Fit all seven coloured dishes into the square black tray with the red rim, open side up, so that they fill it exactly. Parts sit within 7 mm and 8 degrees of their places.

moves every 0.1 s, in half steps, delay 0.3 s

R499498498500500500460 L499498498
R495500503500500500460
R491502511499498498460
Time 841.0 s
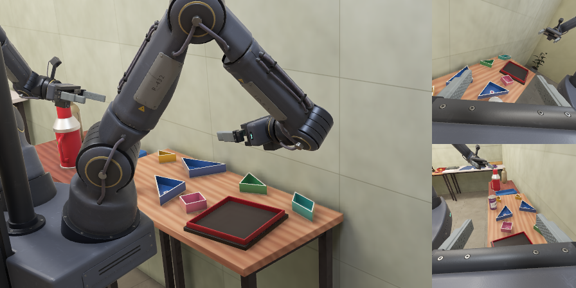C520 R506602548446523581582495556110e490528486 L401606653593519468473476407110e339537620

R482508527496496498500
R474514543492494496460
R463524559490494492460
R457532571490492492460
R454536578487492492460
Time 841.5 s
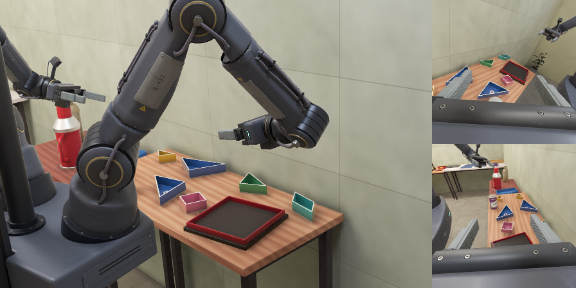C520 R502604556444528578580496559068e490528488 L401606653593519468473476407110e339537620

R454540578487492492469
R451544580489490491500
R453546579489490491500
R455546575489492491500
R453550576488492489500
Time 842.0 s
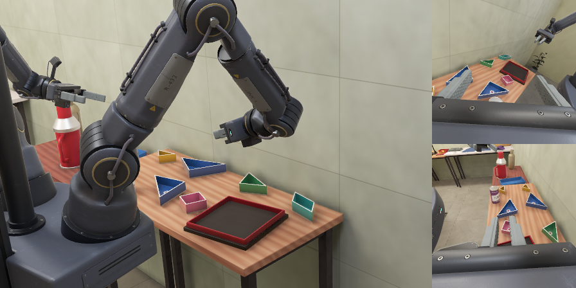C520 R490615577440540569575497566016e494530496 L401606653593519468473476407110e339537620

R453552579488492489500
R454552581488492489500
R456552577490492490500
R456554577490492490500
R454556578490492490500
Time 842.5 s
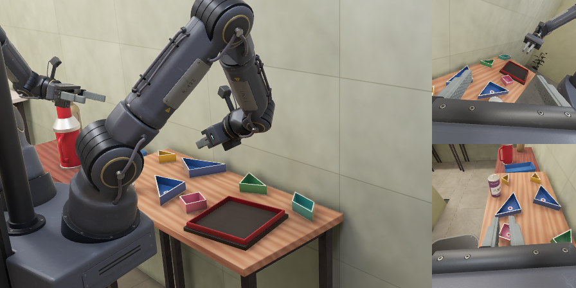C520 R479628596439552560569498572016e501537513 L401606653593519468473476407110e339537619

R456556577490492490500
R454560578489492488500
R456560577489492488500
R454560578492492488500
R457560578492492488500
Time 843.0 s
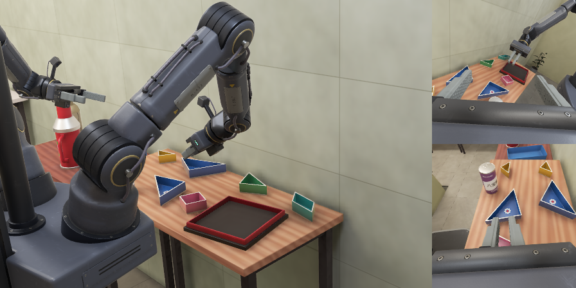C520 R467643617440562550563499578016e500547537 L401606653593519468473476407110e339537619

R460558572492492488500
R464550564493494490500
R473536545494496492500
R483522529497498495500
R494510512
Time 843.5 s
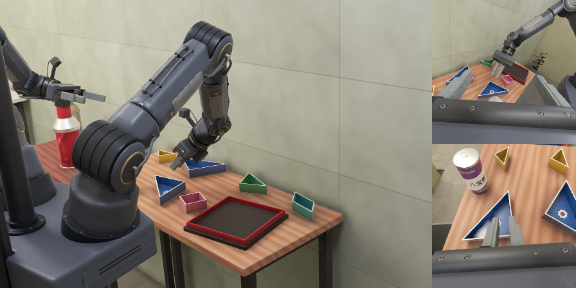C520 R455659638443572540557500582016e488559561 L401606653593519468473476407110e339537619

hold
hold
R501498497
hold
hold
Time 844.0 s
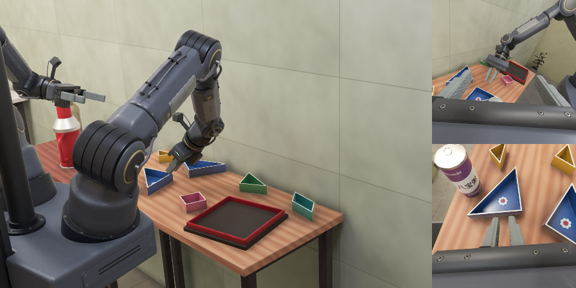C520 R453662642444574538556500583016e485562566 L401606653593519468473476407110e339537619

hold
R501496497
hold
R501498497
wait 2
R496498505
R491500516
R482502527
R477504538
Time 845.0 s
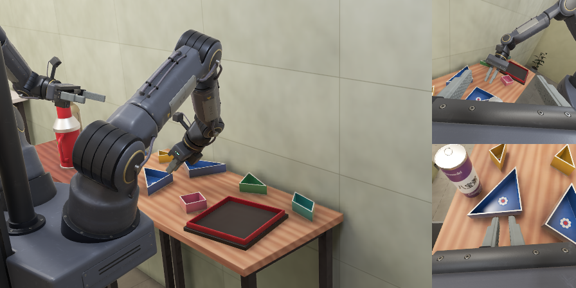C520 R453662642444574538556500583016e484562566 L401606653593519468473476407110e339537619

R473504545
R471504549500498500500
R471504547
R475506541
R483508529
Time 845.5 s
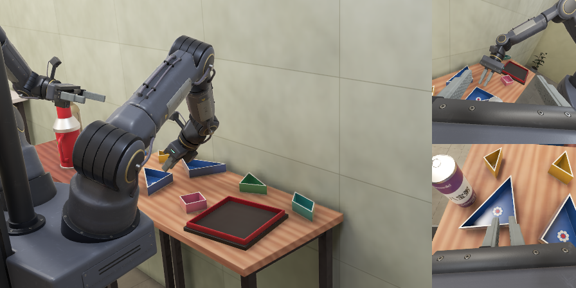C520 R448663651444574537556500583016e477567573 L401606653593519468473476407110e339537619

R490510517
R496522508
R498532501
R501528497
R501518497
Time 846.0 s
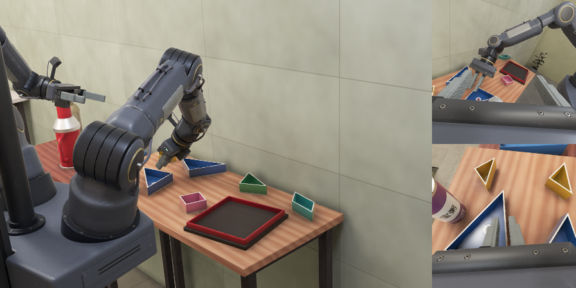C520 R443667660444574537555500584016e472574577 L401606653593519468473476407110e339537619

R501508497
hold
hold
R501498497502500499484
hold
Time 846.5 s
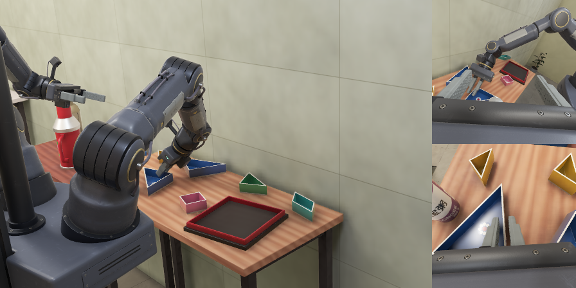C520 R443672660444574537555500583016e473578578 L401606653593519468473476407110e339537619

hold
hold
hold
R499486498
R499470498
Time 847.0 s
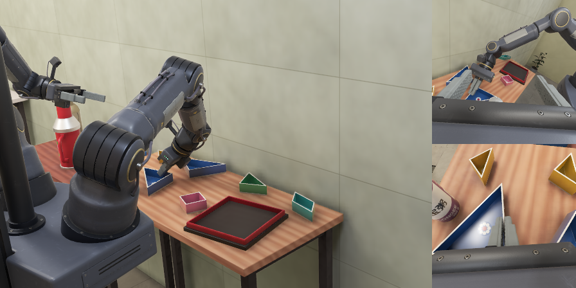C520 R443672660444574538555499583002e473578578 L401606653593519468473476407110e339537619

R505452494500502500500
R511442485498504501500
R524440469498510501500
R536448451500516500500
R549458434500522500500
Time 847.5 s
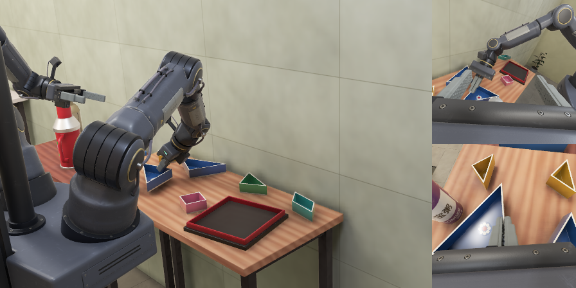C520 R443665659445574538556499583002e473570576 L401606653593519468473476407110e339537619

R560466422500526500500
R566478416500528500500
R566490416498528501500
R566498416498528501500
R565500414500528500500
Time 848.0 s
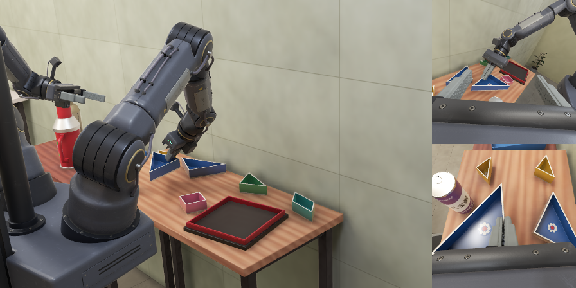C520 R455654644453574548570499571002e485553560 L401606653593519468473476407110e339537619

R565498414500530500500
R568498412500530500500
R566498413501528502500
R566500413501528502500
R568502412498530501500
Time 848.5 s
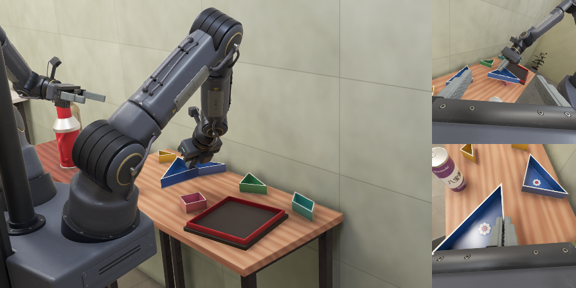C520 R473654622468574558587499549002e501548537 L401606653593519468473476407110e339537619

R566508416498528501500
R561514419500528500500
R555516428500524500500
R542514444500518500500
R527512465501512502500
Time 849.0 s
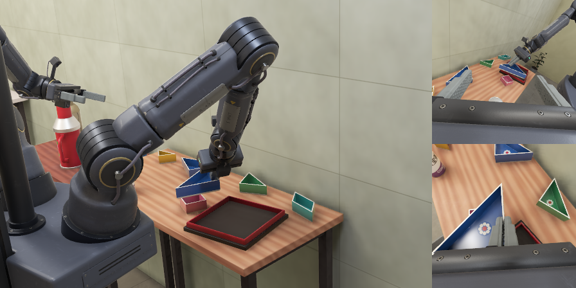C520 R490655600483575565597500525002e515555507 L401606653593519468473476407110e339537620

R514508481
R504502492500502500500
hold
hold
hold
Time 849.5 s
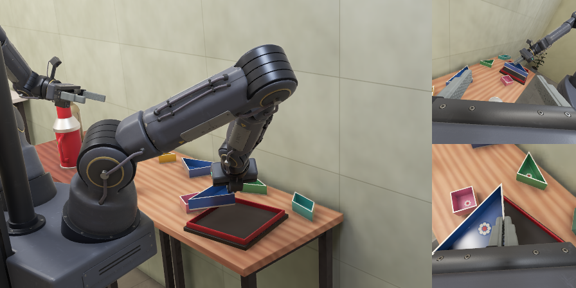C520 R499658589491574567599500513002e518561495 L401606653593519468473476407110e339537620

hold
hold
R497500499
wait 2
L499500498500500500460
R499498498501500502500 L499500498500500500460
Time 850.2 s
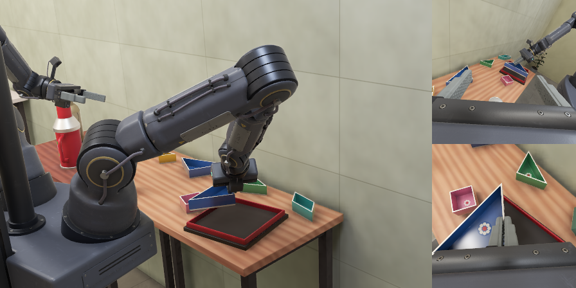C520 R498658589492574566599499513002e518561495 L401606653593519468473476407110e339537620

R500502500 L499498498500500500460
R500516500
R499530498
R499536498 L501500497500500500460
R499532498 L499498498500500500460
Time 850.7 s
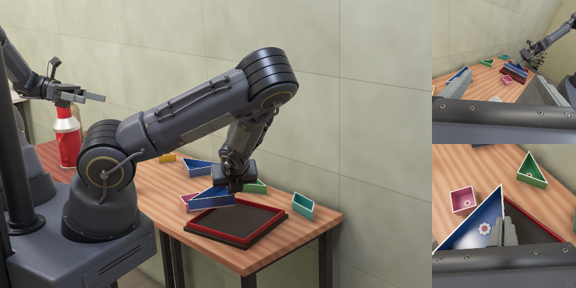C520 R498660590491574567599500513002e519563495 L401606653593519468473476407099e339537620

R497524499 L499498498500500500460
R497516499 L499498498502500499461
R498510501
R498504501 L499500498500500500500
R499502498
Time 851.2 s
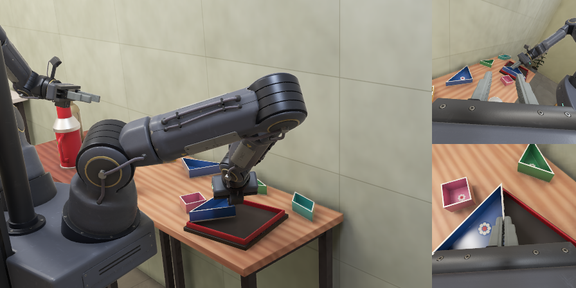C520 R498668590491574567599500513002e522574493 L401606653593519468473476407020e339537619

hold
R499498498
hold
hold
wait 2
L498496497
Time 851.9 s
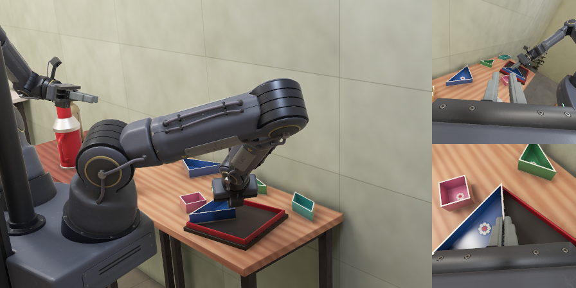C520 R498669590491574567599500513002e523576494 L401607653593519468473476407017e339537620

hold
hold
hold
R499498498500502500514
hold
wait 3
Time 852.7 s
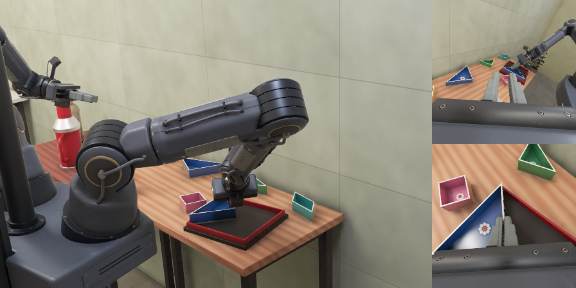C520 R498669590492574567599500512002e523576493 L401606653593519468473476407017e339537619

hold
R499496498
R499478498 L502502499502500503500
R501458497 L504508502505498507500
R507452493 L507522507509496513500
R515454483 L510538510514494520500
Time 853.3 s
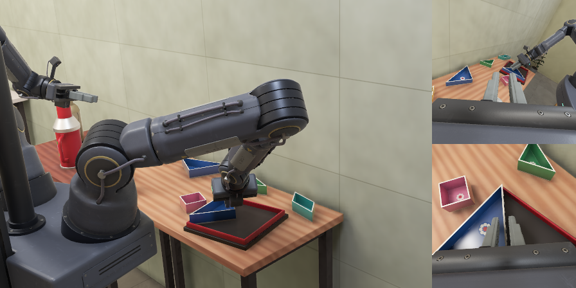C520 R498667590492574567599500512016e522574493 L401607653593520468473476407017e339537619

R531460467503500501500 L512556514517494525500
R548468450503502501500 L513570518519494528500
R560482436 L515580519519494531500
R569490428502502499500 L515584519518494534500
R573496423503502501500 L514590520517494535500
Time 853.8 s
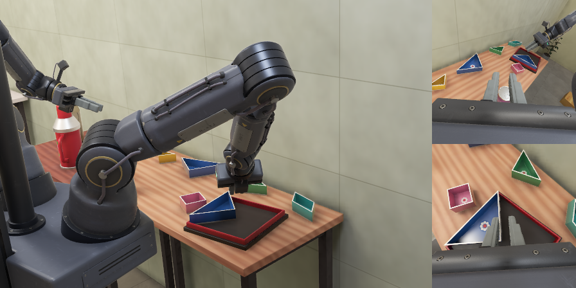C520 R504656583492573567599500512016e515556491 L404619656588540476481484403017e342536620

R575498422501504502500 L513594518517494535500
R575494422500504500500e482484474 L511600519517494535500
R573486423502502499500e483486473 L511600519516496533500
R571476424503502501500 L509588516510498529500
R571468424503504501500 L507576514508498526500
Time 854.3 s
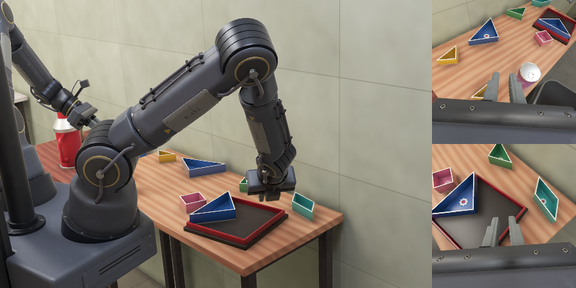C520 R526654562494572569600500509016e508547484 L409646662570570489489496401017e350540625

R573464423 L504554509506498520500
R571464424502502499500 L503532505505498511500
R573462423502502499500 L499516503503498505500
R570464425503504501500
R563468432
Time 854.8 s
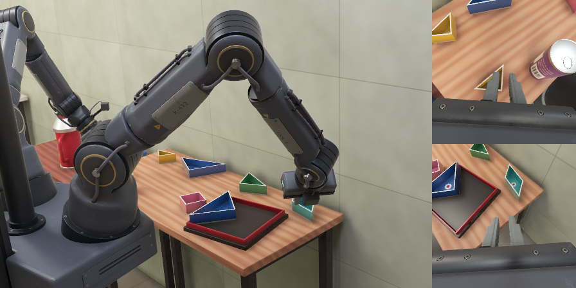C520 R543647543495571570600500507016e503543479 L410661665557582495491500400017e359546631

R553472444
R539480461500502500500
R523488477
R508494490
hold
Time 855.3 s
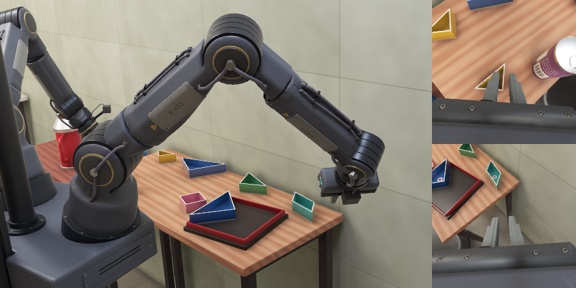C520 R559639527496570571600501504016e504544477 L410662665557582495491500400017e360546632

hold
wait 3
R498496501
hold
hold
hold
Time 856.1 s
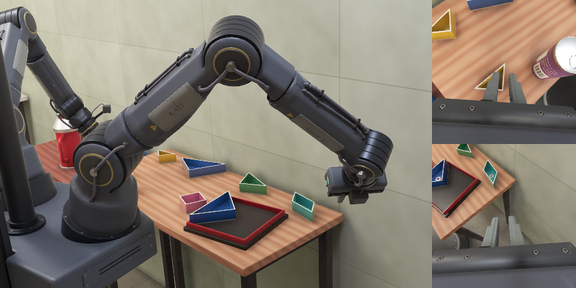C520 R560638526497570571600500504016e504545477 L410662665557582495491500400017e359546632

L499510498
L499524498498500501500
L497534499
L498538501
L497532499
L497520499
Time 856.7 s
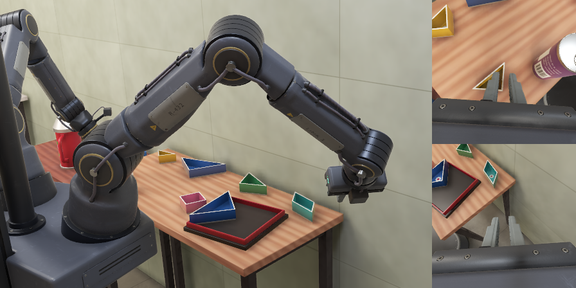C520 R560638526497570571600500504016e504545477 L410667665556582495491499400017e360550634

L500508500
hold
hold
hold
L497500499500500500484
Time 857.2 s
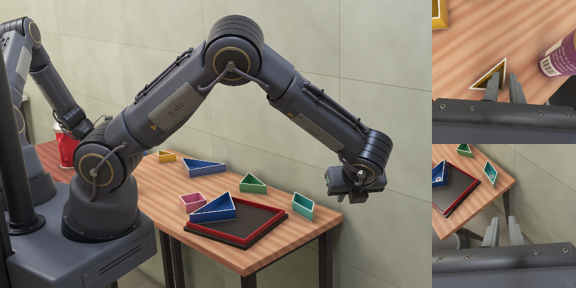C520 R560638526497570571600500504016e504545477 L411672665557582495491500400017e360554636

hold
hold
L499498498
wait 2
L499484498
L497460499
L498438501
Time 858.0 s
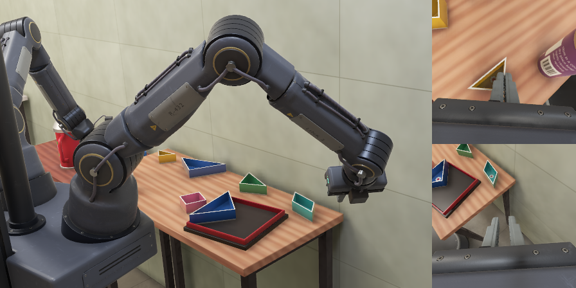C520 R560638526497570571600500504016e504545477 L410672665556582495491500400002e360554636

L499426498
L499420498
L500422500
L504432495
L509440489
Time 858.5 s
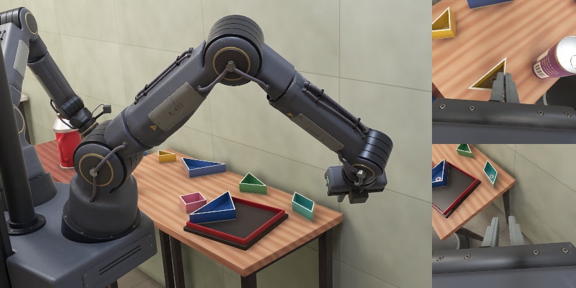C520 R560638526497570571600500504016e504545477 L410658665556582495491500400002e360542628

L523446477
L540456463502498499500
L555466450502496499500
L566474440500494500500
L571484434
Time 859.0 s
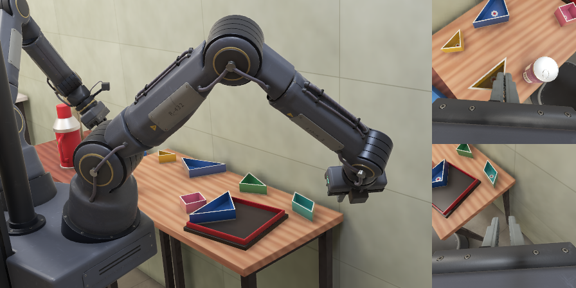C520 R560638526497570571600500504016e504545477 L416641661556582495492500400002e361532618

L576492430499496498500
L574500432499494498500
L573510433500494500500
L574520432502496499500
L573528433502496499500
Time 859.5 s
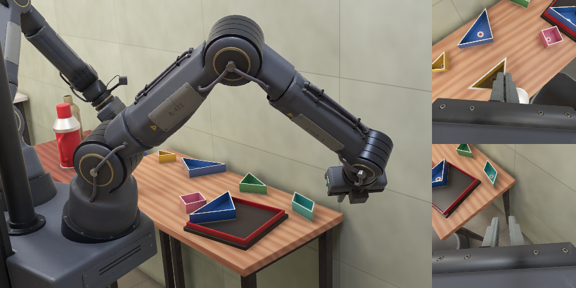C520 R560638526497570571600500504016e504545477 L433637646557582498496500400002e367527612

L573538430500496500500
L573546433500496500500
L573544433499496498500
L573534433499494498500
L574518432502494499500
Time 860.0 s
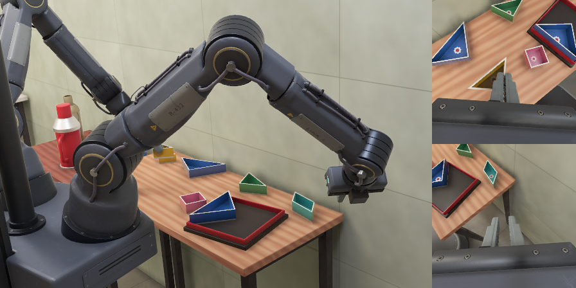C520 R560638526497570571600500504016e504545477 L455646625556583501501500400002e379532616

L574504432502496499500
L573498433499496498500
L574498432499496498500
L573498433502494499500e576504448
L576496430502494499500e578504437
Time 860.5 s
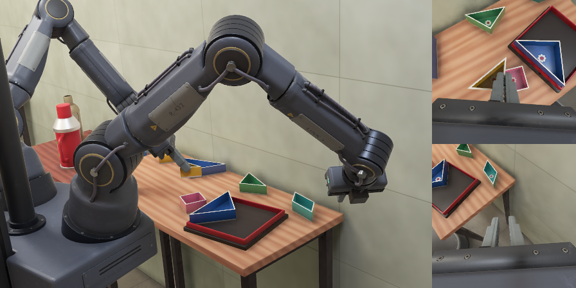C520 R560638526497570571600500504016e504545477 L473651609557582503505500400002e395541618

L573502433e571512441
L571514434500496500500e570526449
L566520437500496500500
L562518442499496498500
L547514455499496498500
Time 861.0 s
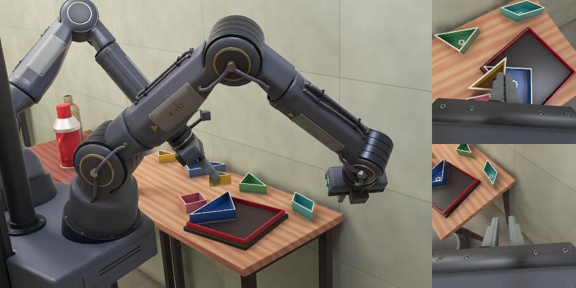C520 R560638526497570571600500504016e504544477 L493652591557582506509501400002e414544604

R497498499 L528510473
L514506485
L504502495502500499500
hold
hold
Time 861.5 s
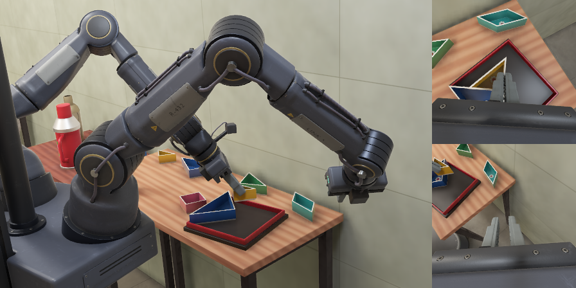C520 R560638526497570571600500504016e504544477 L506657579556582507513500401002e424551597

hold
hold
hold
L497496502
hold
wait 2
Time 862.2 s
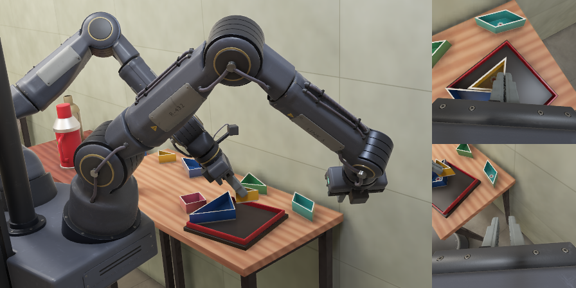C520 R560638526497570571600500504016e504545477 L507657579557582508513501401002e425551596

L498502497
L499508496498498501500
L499522496
L499534498499500498500
L497536499
L497532502
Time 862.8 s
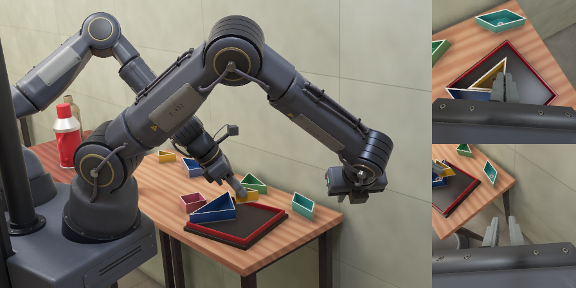C520 R560638526497570571600500504016e504545477 L507659579556583508513500401002e426553596

L497524499
L497516499
L497510499
L497506499
hold
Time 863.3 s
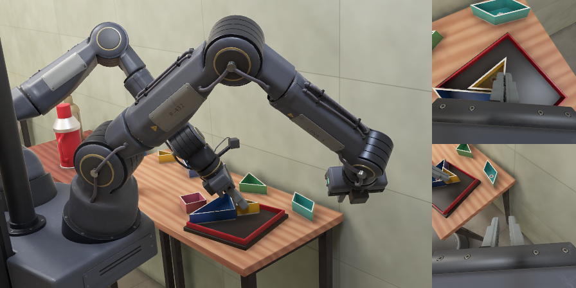C520 R560638526497570571600500504016e504544477 L507667579557582507513500401002e429559598

hold
hold
L498498501500500500514
hold
hold
hold
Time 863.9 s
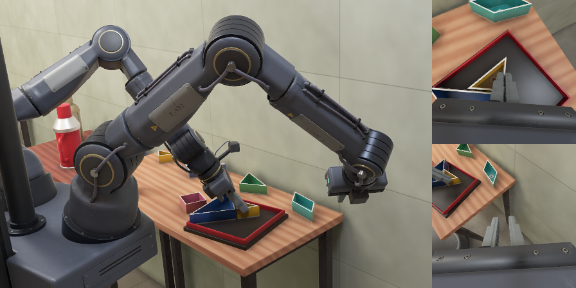C520 R560638526497570571600500504016e504545477 L507669579557582507513500401002e429560598

hold
hold
L497488499
L497466499
L495452503500498500500
L489450512502494499500
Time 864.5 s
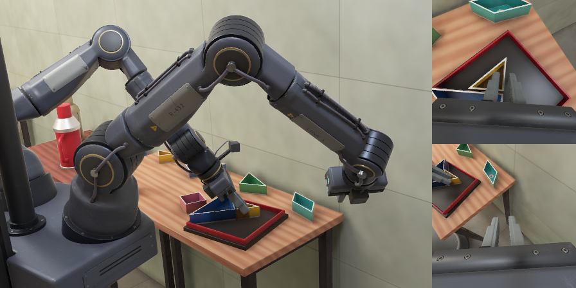C520 R560638526497570571600500504016e504545477 L507668579556582507513500401016e429559598

L480458531502488499500
L470464552501482497500
L461474573501474497500
L451484587501468497500
L445490596501464497500
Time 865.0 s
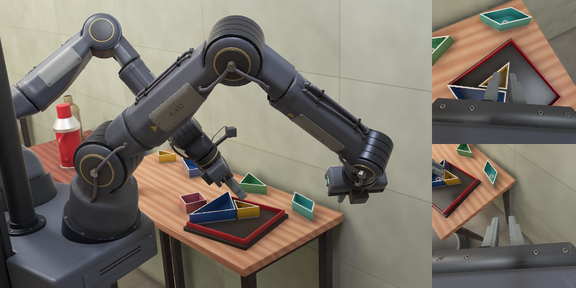C520 R560638526497570571600500504016e504545477 L504657583556582511519500402016e422549598

L445496596501464497500
L445498599502464496500
L445498599503464498500
L443498597503464498500
L445498596503464498500
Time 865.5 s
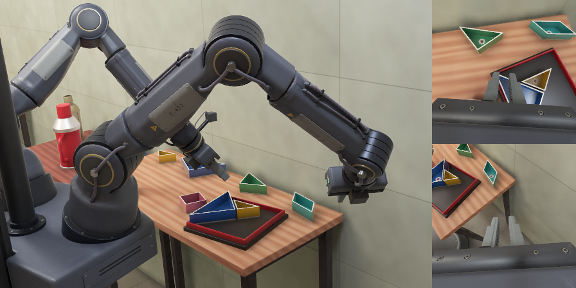C520 R560638526497570571600500504016e504545477 L490654610552580530550499414016e413546608

L442498596503466498500
L442498596503466498500
L444498595503464498500
L444500595503464498500
L442498596503464498500
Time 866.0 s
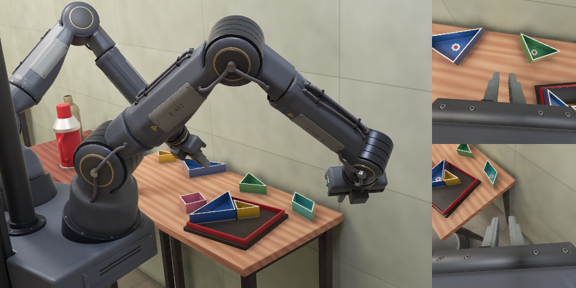C520 R560638526497570571600500504016e504545477 L476654636541578547575500434016e405545615

L441498594503464498500e486504515
L443496593504464499500
L441496594504464499500
L441502594504464499500
L441510594504466499500
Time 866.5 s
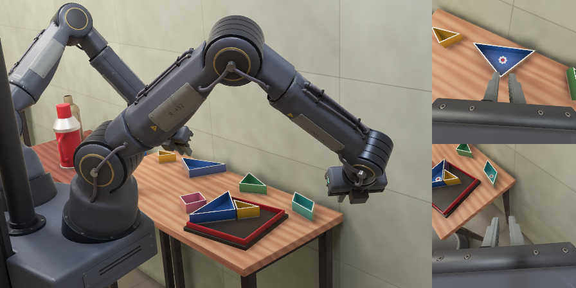C520 R560638526497570571600500504016e504545477 L462654659526576559591500459016e400546620

L442518591504466499500
L440524593504464499500
L444524588504466499500
L450520576503470501500
L462514558502478499500
